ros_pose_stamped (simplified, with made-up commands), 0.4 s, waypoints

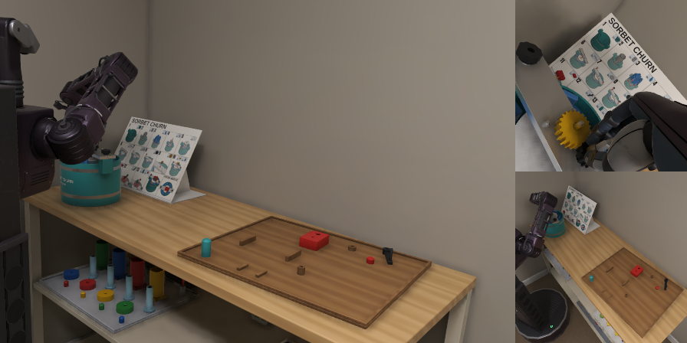R 534 74 222, 4 -3 -100, 98 -19 5, 5, tips 13 29 104, 20 45 106, 6 49 105, -9 36 47, -18 35 43. Base. Camera -992 -911 547, 95 24 -22, 26 -96 7
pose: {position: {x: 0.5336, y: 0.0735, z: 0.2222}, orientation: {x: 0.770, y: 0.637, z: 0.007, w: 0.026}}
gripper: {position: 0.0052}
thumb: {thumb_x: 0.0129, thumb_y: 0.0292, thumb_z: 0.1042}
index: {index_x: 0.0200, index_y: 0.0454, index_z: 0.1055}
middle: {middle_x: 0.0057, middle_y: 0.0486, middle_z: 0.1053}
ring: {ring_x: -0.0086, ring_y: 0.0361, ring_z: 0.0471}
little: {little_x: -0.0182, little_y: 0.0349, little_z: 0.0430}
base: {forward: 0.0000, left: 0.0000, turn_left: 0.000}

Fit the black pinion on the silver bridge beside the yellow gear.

pose: {position: {x: 0.5338, y: 0.0739, z: 0.2220}, orientation: {x: 0.770, y: 0.638, z: 0.002, w: 0.030}}
gripper: {position: 0.0215}
thumb: {thumb_x: 0.0127, thumb_y: 0.0195, thumb_z: 0.1043}
index: {index_x: 0.0201, index_y: 0.0585, index_z: 0.1055}
middle: {middle_x: 0.0059, middle_y: 0.0582, middle_z: 0.1055}
ring: {ring_x: -0.0087, ring_y: 0.0341, ring_z: 0.0491}
little: {little_x: -0.0182, little_y: 0.0339, little_z: 0.0440}
base: {forward: 0.0001, left: 0.0003, turn_left: 0.001}
